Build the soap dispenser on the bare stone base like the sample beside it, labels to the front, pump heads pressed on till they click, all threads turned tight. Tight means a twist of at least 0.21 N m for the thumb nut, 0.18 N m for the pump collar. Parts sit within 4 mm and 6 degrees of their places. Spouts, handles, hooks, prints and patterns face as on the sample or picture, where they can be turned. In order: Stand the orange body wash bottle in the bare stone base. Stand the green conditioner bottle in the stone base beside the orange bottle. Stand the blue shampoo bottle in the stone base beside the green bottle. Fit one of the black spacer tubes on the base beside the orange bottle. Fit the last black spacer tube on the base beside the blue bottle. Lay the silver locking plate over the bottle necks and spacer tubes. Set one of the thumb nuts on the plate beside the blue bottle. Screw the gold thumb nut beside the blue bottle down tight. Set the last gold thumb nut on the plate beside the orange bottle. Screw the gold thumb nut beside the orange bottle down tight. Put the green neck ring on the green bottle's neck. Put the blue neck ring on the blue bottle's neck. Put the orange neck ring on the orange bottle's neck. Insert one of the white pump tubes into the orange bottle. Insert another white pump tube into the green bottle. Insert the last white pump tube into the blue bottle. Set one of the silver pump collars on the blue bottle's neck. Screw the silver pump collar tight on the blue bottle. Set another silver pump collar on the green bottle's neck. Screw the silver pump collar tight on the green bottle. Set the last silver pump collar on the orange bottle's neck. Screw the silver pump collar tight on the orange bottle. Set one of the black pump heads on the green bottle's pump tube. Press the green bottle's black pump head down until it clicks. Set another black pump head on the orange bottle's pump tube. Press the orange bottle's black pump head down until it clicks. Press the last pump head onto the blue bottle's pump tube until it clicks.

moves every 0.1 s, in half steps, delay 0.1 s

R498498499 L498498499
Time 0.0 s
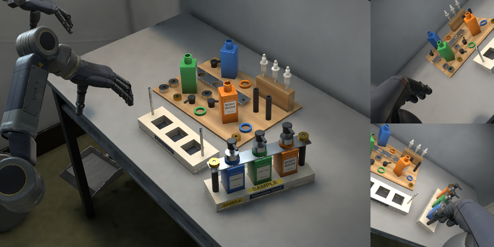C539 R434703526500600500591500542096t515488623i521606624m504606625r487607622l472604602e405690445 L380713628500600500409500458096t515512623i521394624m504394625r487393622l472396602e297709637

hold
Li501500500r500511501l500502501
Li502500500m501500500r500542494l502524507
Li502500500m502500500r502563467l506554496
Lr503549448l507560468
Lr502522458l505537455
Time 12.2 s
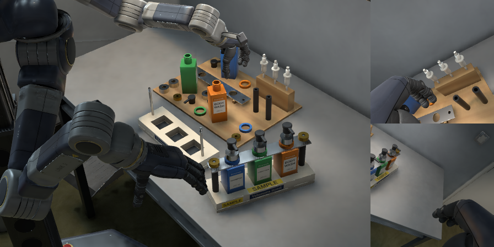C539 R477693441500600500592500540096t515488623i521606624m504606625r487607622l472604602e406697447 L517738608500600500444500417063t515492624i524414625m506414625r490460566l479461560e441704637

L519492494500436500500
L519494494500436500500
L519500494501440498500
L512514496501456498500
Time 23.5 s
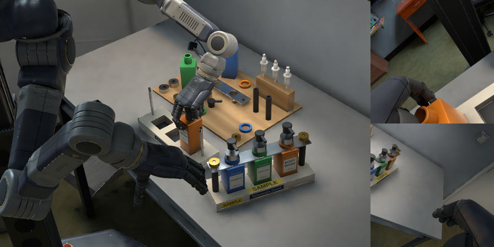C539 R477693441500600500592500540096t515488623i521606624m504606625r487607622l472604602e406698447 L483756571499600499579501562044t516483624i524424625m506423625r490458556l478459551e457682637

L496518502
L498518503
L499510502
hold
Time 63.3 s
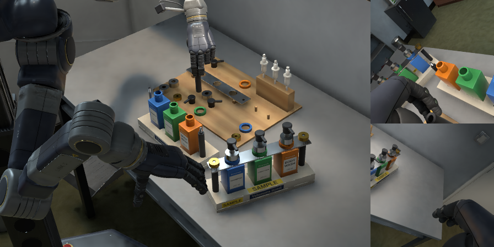C539 R477693441500600500592500540096t515488623i521606624m504606625r487607622l472604602e407698447 L484737610501600500500500600009t516464624i524440625m506441625r490457556l478458551e418694668

L413474503501562503500e496482512
L414474504501562503500e496482512
L414474504501564503500e499484512
L414474504499564502500e502468518
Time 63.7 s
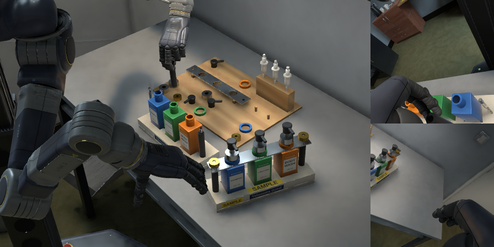C539 R477693441500600500592500540096t515488623i521606624m504606625r487607622l472604602e406697447 L465732611501600501546499589009t516465624i524440625m506441625r490457556l478458551e416690671

L420480503499560502500e507444529
L442502503501542503500e508448523
L466522503501524503500t498490497e504478508
L486520500e502496501
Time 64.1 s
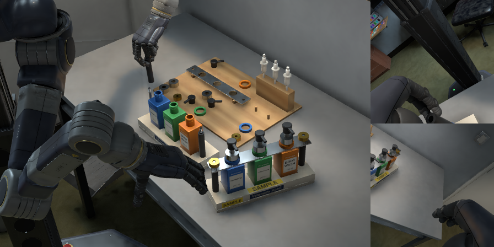C539 R477693441500600500592500540096t515488623i521606624m504606625r487607622l472604602e407697447 L451730611500600501575499566009t516465624i524440625m506441625r490457556l478458551e417682675

L494508501e501502498
hold
hold
L500502500
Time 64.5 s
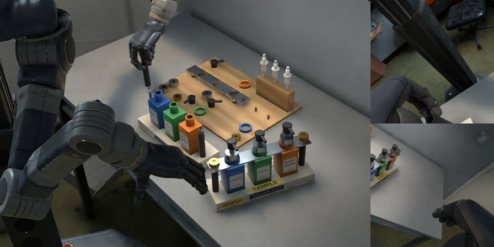C539 R478693441500600500592500540096t515488623i521606624m504606625r487607622l472604602e407697447 L450732611500600501577500564009t514465624i524440625m506441625r490457556l478458551e417682675

L503506499
L502510501
L501514503
L499516502
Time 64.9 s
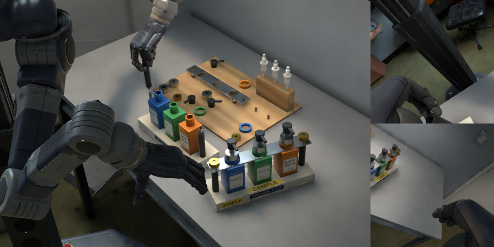C539 R477693441500600500592500540096t515488623i521606624m504606625r487607622l472604602e407697447 L451733611500600500577500564009t514465624i524440625m506441625r490457556l478458551e417683675

L497514501
L497508501
L497502501500500500500
hold
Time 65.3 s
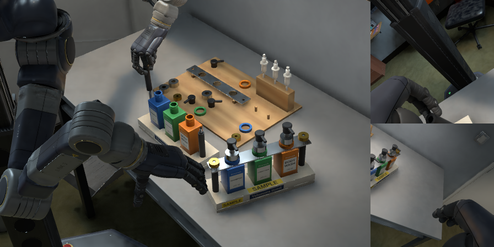C539 R477693441500600500592500540096t515488623i521606624m504606625r487607622l472604602e407697447 L451736611500600501577500564009t514465624i524440625m506441625r490457556l478458551e417684674

hold
L499518502
L499540502
L497550501
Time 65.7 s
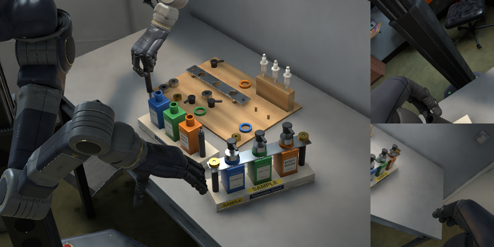C539 R477693441500600500592500540096t515488623i521606624m504606625r487607622l472604602e407697447 L451739611500600501577500564009t514465624i524441625m506441625r490457556l478458551e417685674

L497552501e501514491
L498554499500500500500
L498554499
L498550499
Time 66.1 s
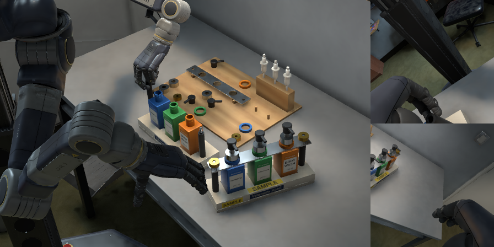C539 R477693441500600500592500540096t515488623i521606624m504606625r487607622l472604602e407697447 L451751611499600501577500564009t514465624i524441625m506441625r490457556l478458551e416689672

L497544498500500500500
L497532498
L497520498
L498510499
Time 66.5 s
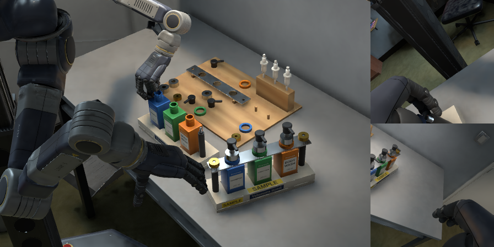C539 R477693442500600500592500540096t515488623i521606624m504606625r487607622l472604602e407697447 L451760611499600501577500564009t514465624i524441625m506441625r490457556l478458551e416693669

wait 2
Lt500492497i499503499m500503498
L498498499500498500500t500497499i500501499m500501499
Lt500501500i500499500m500499500
L498498499500502500500t500502500i500498500m500498500
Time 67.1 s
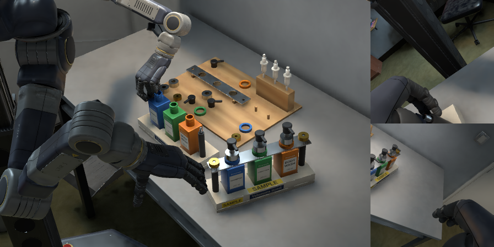C539 R477693441500600500592500540096t515488623i521606624m504606625r487607622l472604602e407697447 L451761611499600501576500565010t515466624i524441625m506441624r490457556l478458551e415693669

Lt500503500i500497500m500496500
L499494502500500500500t500503500i500496500m500495500
L498474503t500505500i500495501m500494501r500502504l500502503
L499450504500494500500l500501503e500478514
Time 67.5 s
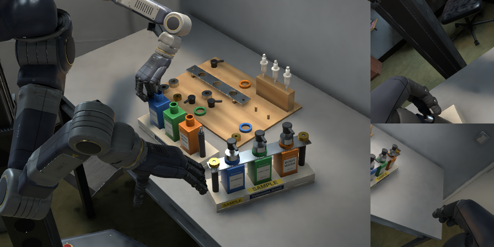C539 R477693441500600500592500540096t515488623i521606624m504606625r487607622l472604602e407697447 L451760611499600501577500564018t514470624i524437625m506436624r490457556l478458551e416693670

L509432511500478500500t500511500i500489500m501489500r500502507l501502505e490472522
L521428519500462500500t500513500i500486500m501487500r500500504l501501503
L528454527500448500500i500489500r500500504l500500502
L531486529500440500500r500500502l500500502
